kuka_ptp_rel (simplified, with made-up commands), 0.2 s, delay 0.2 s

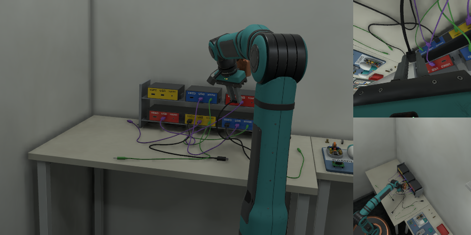R joints -21 -6 104 -23 66 57, 647 134 204, 39 -24 -89, 50 87 -1, 19. Camera -1082 0 565, 95 20 -25, 21 -98 4

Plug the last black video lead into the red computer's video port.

PTP_REL {A1 1.60, A2 2.49, A3 -1.76, A4 4.87, A5 -3.10, A6 -11.85}
GRIP(0.0)
